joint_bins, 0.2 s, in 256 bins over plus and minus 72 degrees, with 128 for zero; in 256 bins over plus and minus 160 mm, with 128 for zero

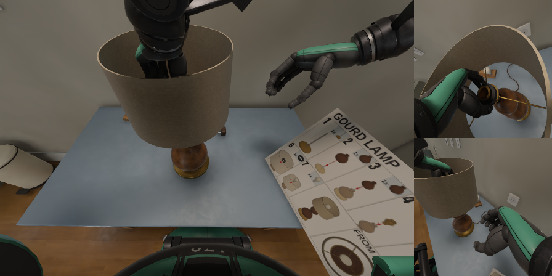R joints 97 80 -77 116 126 -62 9, 418 -177 347, -34 47 -81, 82 57 -1, 47, tips 15 16 124, 21 78 125, 4 78 125, -13 78 122, -27 80 110. L joints 150 30 -115 123 95 -84 110, 420 72 354, -1 0 -100, -90 -44 1, 49, tips 15 -15 124, 23 -79 125, 6 -77 125, -9 -40 58, -21 -40 53. Torso joints 228. Base. Head 0 45. Camera 142 0 550, 60 0 -80, 0 -100 0

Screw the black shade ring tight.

128 128 128 128 128 128 128 126 128 128 128 128 128 128 128 128 128 128 128 128 128 128 128 125 145 129 135 120 147 89 90 128 128 128 128 128 128 128 128 128 128 127 127 128 128 128 128 128 128 128 128 128
